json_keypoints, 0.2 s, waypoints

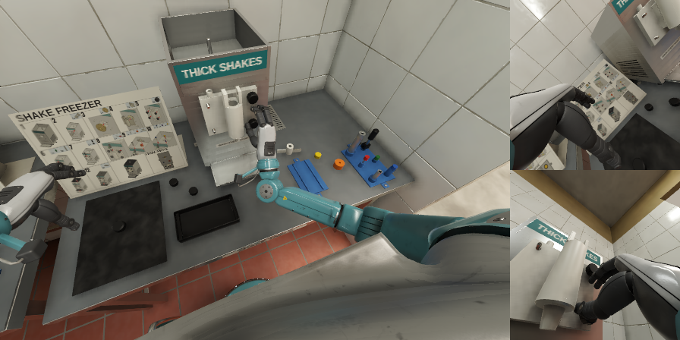R 565 -178 967, 100 0 0, 1 -34 94, 43, tips 22 14 125, 24 72 125, 7 71 125. L 448 280 968, 31 -5 -95, -94 16 -31, 96, tips 15 12 123, 21 -106 124, 4 -106 125. Base. Camera 139 -25 1344, 53 -20 -82, -35 -94 0
{"right": {"points": [444.9, -178.3, 967.2, 564.8, -167.0, 937.1, 565.1, -188.5, 996.3], "thumb": [22.1, 13.8, 125.1], "index": [24.1, 72.1, 125.3], "middle": [6.7, 71.4, 125.1]}, "left": {"points": [411.6, 286.1, 1082.4, 393.9, 288.9, 950.4, 502.6, 270.6, 986.3], "thumb": [15.2, 12.0, 123.1], "index": [21.2, -105.7, 124.2], "middle": [4.1, -106.2, 125.3]}, "base": [0.0, 0.0, 0.000]}

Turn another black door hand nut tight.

{"right": {"points": [444.5, -190.6, 971.0, 564.4, -181.4, 945.9, 564.6, -199.4, 995.5], "thumb": [19.1, 24.8, 124.1], "index": [24.1, 72.2, 125.2]}, "left": {"points": [411.4, 285.8, 1082.5, 393.7, 288.7, 950.4, 502.4, 270.3, 986.4]}, "base": [0.0, -0.1, 0.000]}
